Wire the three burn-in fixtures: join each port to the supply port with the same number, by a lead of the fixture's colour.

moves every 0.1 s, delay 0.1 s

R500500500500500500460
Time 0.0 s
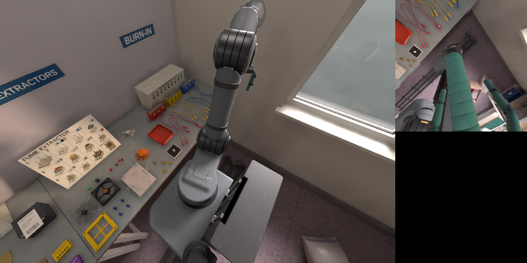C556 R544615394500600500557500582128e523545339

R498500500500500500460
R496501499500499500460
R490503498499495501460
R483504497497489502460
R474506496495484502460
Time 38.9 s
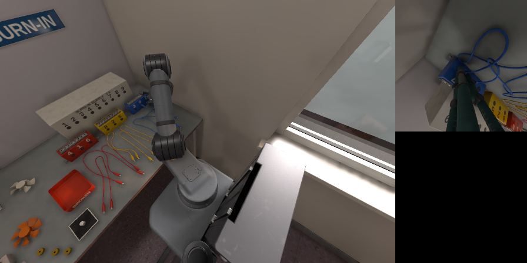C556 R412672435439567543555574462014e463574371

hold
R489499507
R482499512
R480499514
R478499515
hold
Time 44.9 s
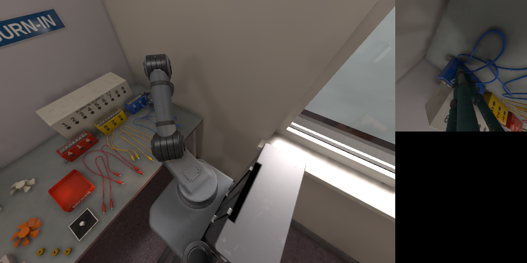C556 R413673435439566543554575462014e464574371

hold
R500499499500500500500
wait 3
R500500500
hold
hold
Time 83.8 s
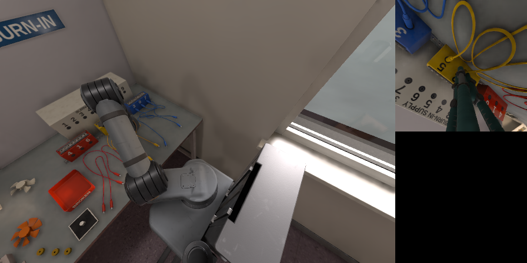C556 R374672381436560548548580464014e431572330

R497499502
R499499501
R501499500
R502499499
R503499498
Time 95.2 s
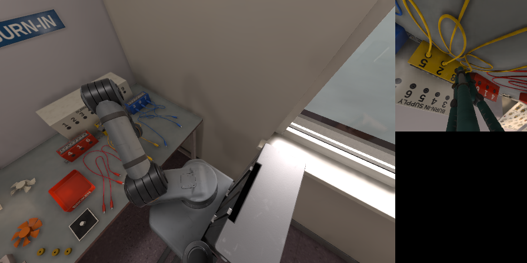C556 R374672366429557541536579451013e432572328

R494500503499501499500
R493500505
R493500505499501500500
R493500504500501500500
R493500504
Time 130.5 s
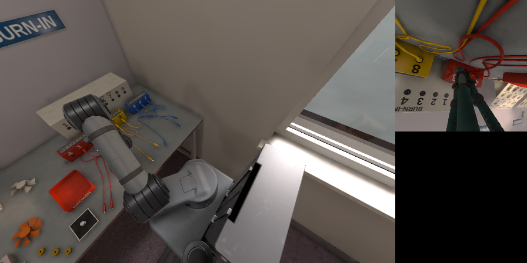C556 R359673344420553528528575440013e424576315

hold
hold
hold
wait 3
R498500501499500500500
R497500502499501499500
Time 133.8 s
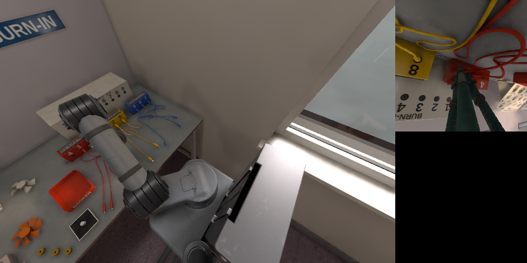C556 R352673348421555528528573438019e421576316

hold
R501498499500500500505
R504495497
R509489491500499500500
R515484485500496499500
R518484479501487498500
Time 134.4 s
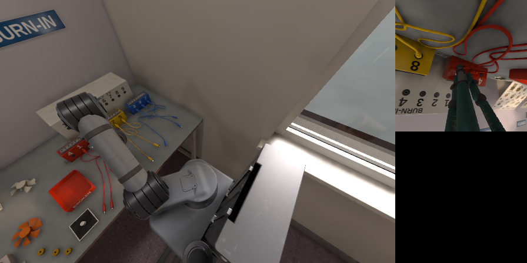C556 R355670345421555527529573438024e423573314

R519485476502478497500
R519487475503473496500
R520488473503471496500
R520490471503470496500
R520492470503469496500
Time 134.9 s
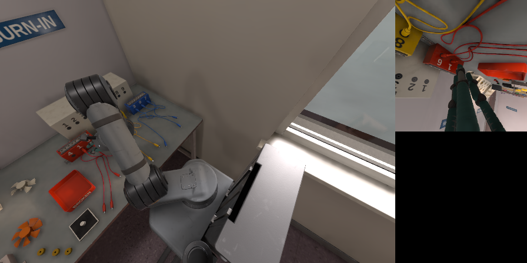C556 R366662331420560496557573461024e434562318

R520493469503469497500
R520494468504470498500
R520496468504470498500
R519497468504469499500
R518497469504469500500
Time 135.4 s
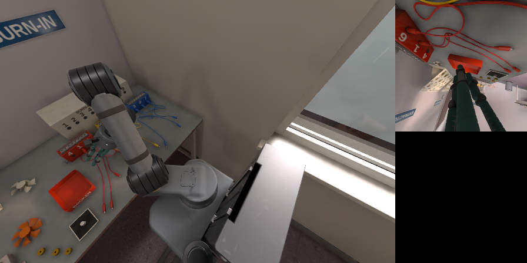C556 R376658314436566460570571504024e438557322

R517498470505469501500
R517500471505468502500
R516501471504468502500
R514503474503468503500
R512504476502467504500
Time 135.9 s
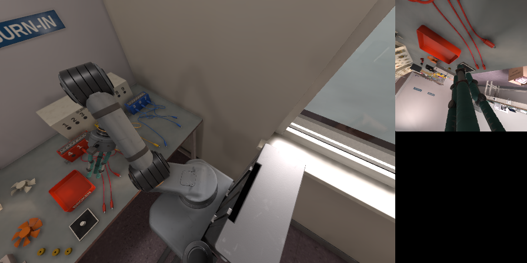C556 R386658298466569436552570548024e433557322

R511506478501466505500
R509508480500466506500
R507509484500466506500
R505510487499465506500
R503513490498466505500
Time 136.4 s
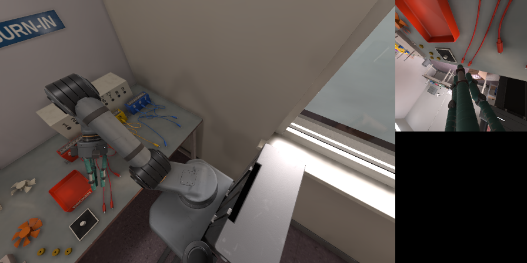C556 R391662287505569427504573569024e420564321

R502515493498469505500
R501518495499479504500
R500520496500489502500
R500515499500496501500
R500508500
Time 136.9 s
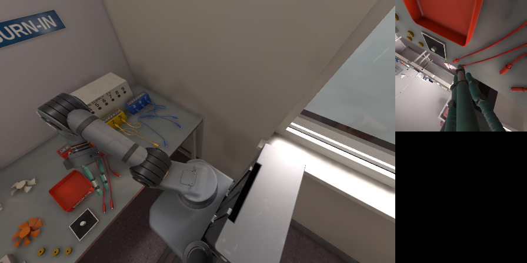C556 R392671284531568433472574562024e406577317

hold
R500500500
hold
R499500500500500500500
hold
hold
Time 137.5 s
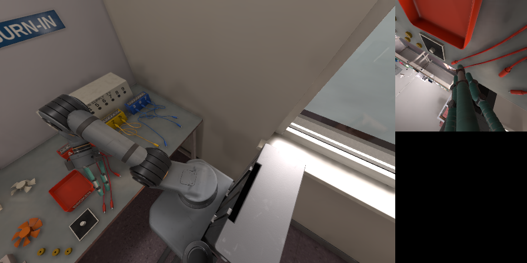C556 R392672284530568433472573562024e406578317

R505501494
R510503489499500499500
R513505484497500499500
R513508483495500498500
R512509485494500497500
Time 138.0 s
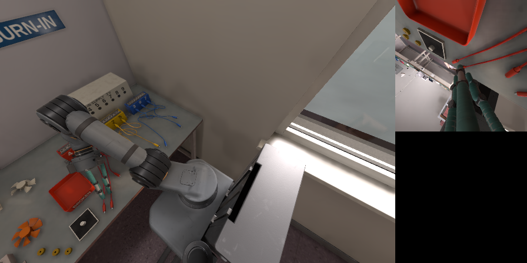C556 R395673280531566432472575560024e405578316

R510509488494500497500
R507508492495500498500
R504507494497500499500
R502506497498500499500
R502505499499500499496
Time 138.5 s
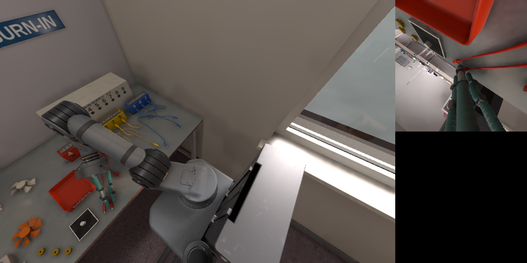C556 R400678274534558426476581553024e402584317

R501504500
R500503500501500501476
hold
R500504500500500500500
hold
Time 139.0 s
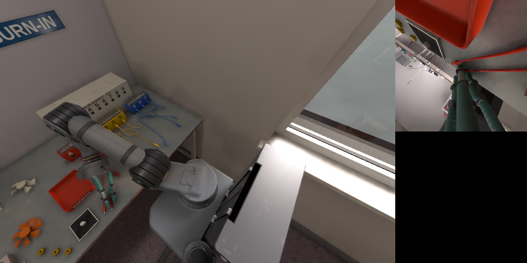C556 R400679273534558426476582552023e402585317

hold
hold
hold
hold
hold
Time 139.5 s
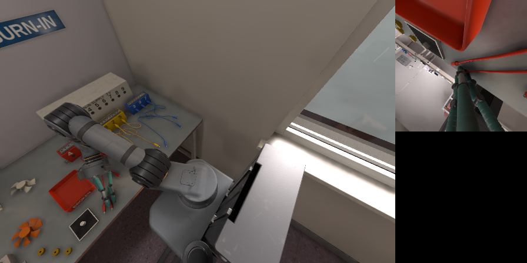C556 R400680273534557425476582552015e402586318

hold
R500499500
R499494501501500500500
R495484504501503499500
R491476508501507498500
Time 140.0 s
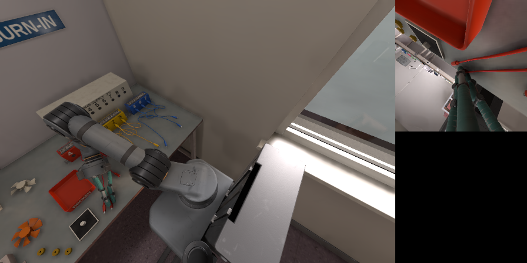C556 R400679274534557425476582552014e402585317

R487476513501517496500
R483480517502526494500
R479484520502531493500
R478486521502531493500
R476488522502531492500
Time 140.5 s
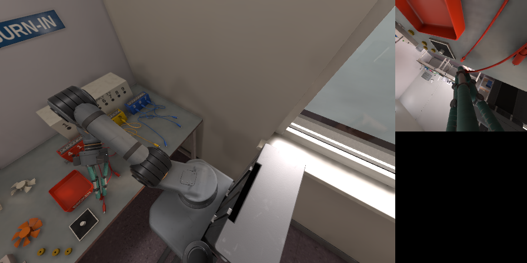C556 R392667281510559420504581559014e412574324

R475491522501531492500
R475493523499531493500
R475495524498531493500
R475497524497531493500
R475498523496531494500e513495496
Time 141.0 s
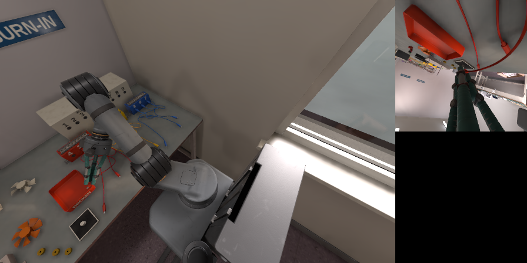C556 R378663294471560425548576543014e422567329

R476499523495532495500
R477501522494533495500
R478503521493533497500
R478505520493534499500
R480506518492535500500
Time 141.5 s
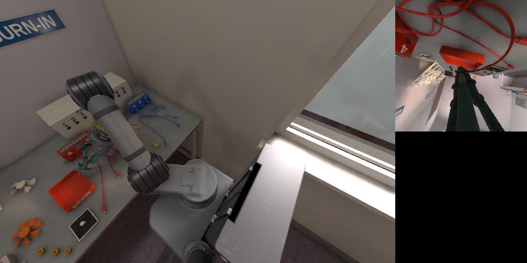C556 R365662306437557448569573496014e427566327

R481507516492535501500
R482508516493535502500
R482510515493536503500
R482511513494535504500
R482512513495533504500
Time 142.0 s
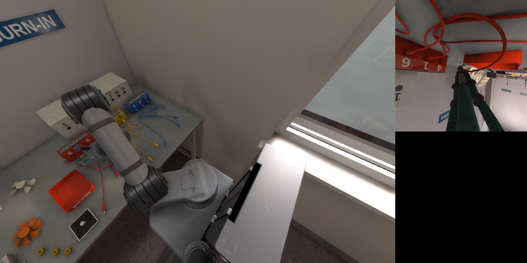C556 R355667316414550490546569444014e424571317

R481512514497523503500
R480512514499512501500
R484508510
R491503505
hold
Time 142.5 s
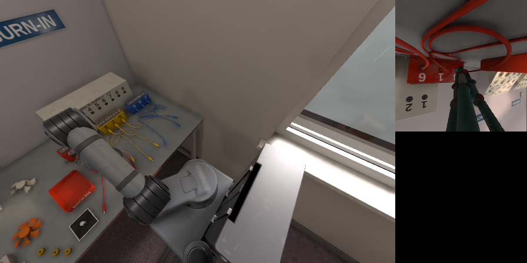C556 R345673323414547519520566428014e414580306

R499500499
hold
hold
hold
hold
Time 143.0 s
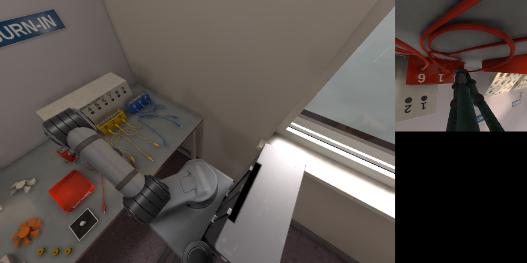C556 R344673323414547519520567428014e414580306

hold
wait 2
R499500501499500500500
R497500502
R494500504499501499500
R493500505499501499500
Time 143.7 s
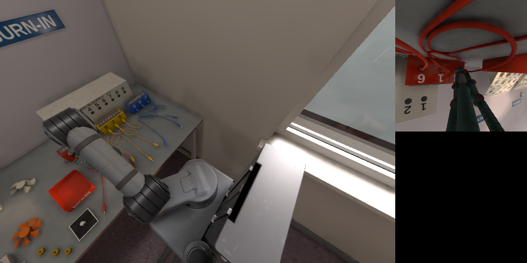C556 R343673324414547518520566427014e413580306

R493501504
R493501504
R494500504
R495499504
R495499505
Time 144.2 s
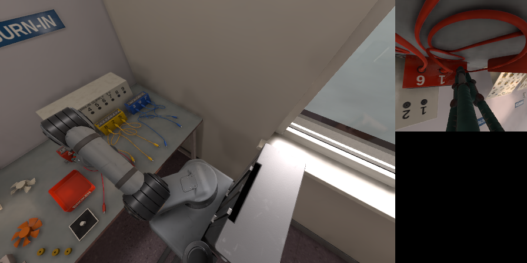C556 R340673326414548518520565427014e412580307

R494500505
R492500506
R491500506500500500500
R489500507
R489500507500501501500
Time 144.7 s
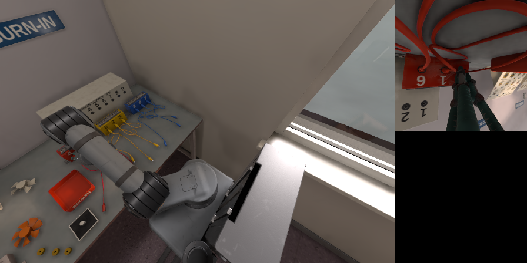C556 R337673328415549518522564427014e411580308

R490500506
R491499506
R494499504
R498499501
R500499500
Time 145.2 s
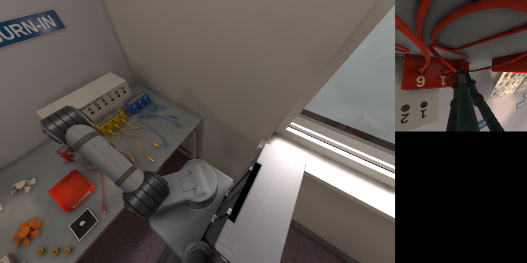C556 R338674328415549517522564426013e411580308

R501499499
R502499499
hold
hold
R501499500
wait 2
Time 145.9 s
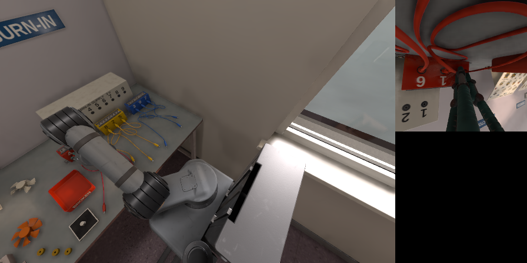C556 R338674328414548518521564426013e412580307

hold
R500500500
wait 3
R500500500500500500510
R500500500500500500506
hold
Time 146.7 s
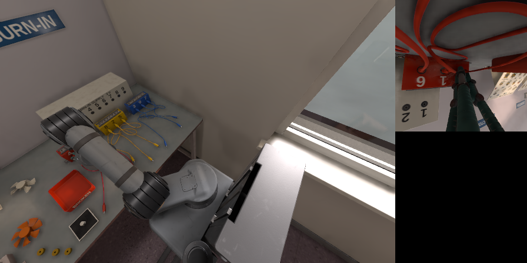C556 R338674328414548518520565426016e411580307

R500500500
hold
hold
R502497499500500500505
R505494496
R512488490501498500500
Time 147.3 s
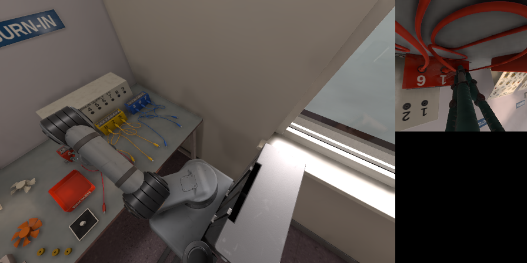C556 R339673327414548518520565426021e412580307

R518483484501494499500
R521482482502484497500
R522484481504475496500
R524487480505470495500
R525489477506467495500
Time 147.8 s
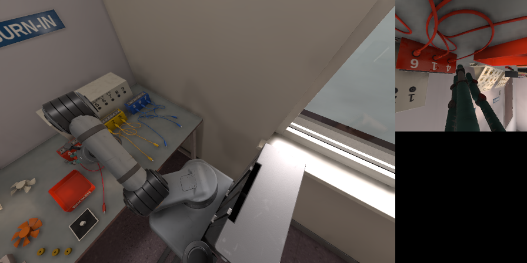C556 R349664318414552497542567439024e421569310

R525490475506467496500
R525491475506467497500
R525493475507467497500
R525495475508467498500
R524496475508466500500
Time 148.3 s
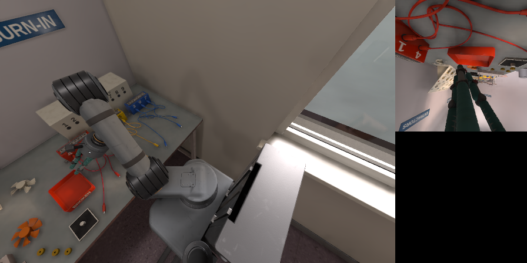C556 R363659304433561457571568484024e429560318

R523497476507466501500
R523499477507466502500
R522500477507466504500
R520502478506465505500
R518504480505465506500
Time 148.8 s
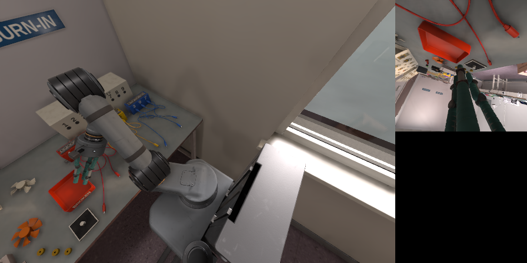C556 R375657291466567434560570539024e427559320

R515505483504465507500
R513506484502464508500
R511509487500464509500
R509511490499464509500
R506513493499465509500
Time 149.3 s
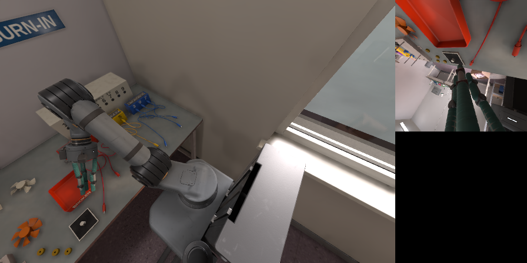C556 R383661283505568427510573568024e416566319

R504515494498467508500
R502519496498476505500
R501521498499486503500
R501516499500494502500
R500508500
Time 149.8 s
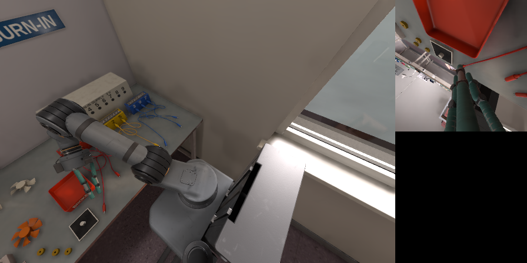C556 R385671281531568433472574561024e404580315

R499503500
hold
R500500500
hold
R501500499
R504501494
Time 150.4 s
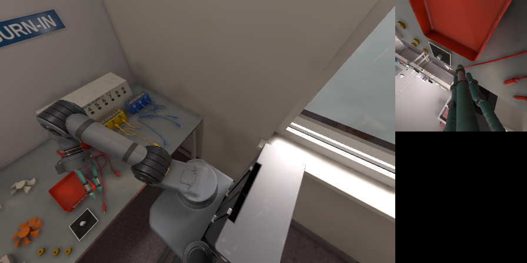C556 R384672281531568434471573562024e403581315

R509503489499500500500
R512505485497500499500
R513507483495501498500
R512508484494501497500
R510508487494501497500
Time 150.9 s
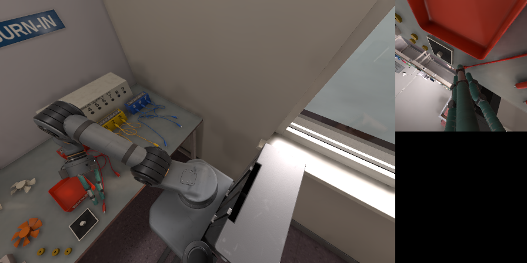C556 R389674274531565430473576559024e402581314

R507508491495500497500
R505507495496500498500
R503506497
R501505499500500500496
R500504499500500500500
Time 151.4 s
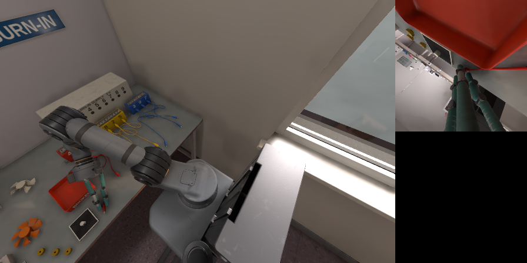C556 R393678270533557425476582552024e400587315

R500503500500500500476
hold
R499502499
hold
hold
